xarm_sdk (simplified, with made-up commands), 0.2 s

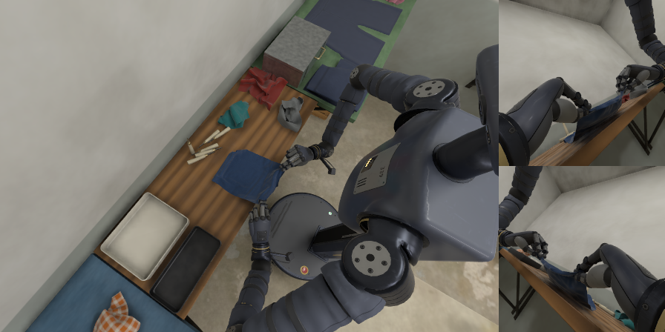R 319 -33 63, 54 77 -34, 19 28 94, 0, tips 15 42 125, 23 50 125, 8 50 126, -10 43 56, -22 41 51. L 321 139 63, 54 -77 -34, -19 28 -94, 0, tips 14 -41 125, 26 -46 124, 9 -50 127, -10 -43 56, -22 -42 51. Base. Camera 311 347 876, 14 -35 -92, -85 -52 7
right.set_servo_cartesian([318.9, -33.5, 63.5, 109.7, 0.3, 144.8])
right.set_gripper_position(0)
right.move_thumb(15.4, 41.7, 125.2)
right.move_index(23.5, 49.6, 125.5)
right.move_middle(8.3, 50.5, 126.3)
right.move_ring(-9.8, 42.7, 55.7)
right.move_little(-21.6, 41.5, 51.0)
left.set_servo_cartesian([320.5, 139.4, 63.4, -109.9, 0.2, -145.2])
left.set_gripper_position(0)
left.move_thumb(13.9, -40.5, 125.1)
left.move_index(25.8, -46.2, 124.4)
left.move_middle(8.6, -50.5, 126.6)
left.move_ring(-9.9, -43.3, 55.7)
left.move_little(-21.9, -41.8, 50.8)
base.move(0.0, 0.0, 0.0)

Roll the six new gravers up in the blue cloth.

right.set_servo_cartesian([319.0, -33.4, 86.4, 109.7, 0.3, 144.8])
right.move_thumb(17.6, 66.2, 115.0)
right.move_index(20.5, 38.8, 121.2)
right.move_middle(5.4, 38.4, 119.8)
right.move_ring(-10.0, 42.4, 55.8)
right.move_little(-21.2, 41.4, 51.4)
left.set_servo_cartesian([320.6, 139.4, 86.3, -109.9, 0.2, -145.3])
left.move_thumb(17.2, -64.9, 115.2)
left.move_index(20.4, -37.1, 120.4)
left.move_middle(4.7, -38.0, 119.9)
left.move_ring(-10.0, -43.6, 55.6)
left.move_little(-21.5, -41.7, 50.8)
